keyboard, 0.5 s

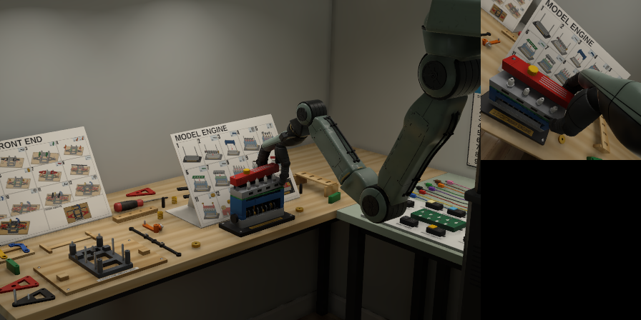R 103 691 2097, -2 100 4, -65 -5 76, 51, tips 20 21 148, 31 91 150, 8 91 150, -13 51 67. Base. Camera 1648, 0 29 96, 100 0 0

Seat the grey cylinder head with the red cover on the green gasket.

> f7 x15
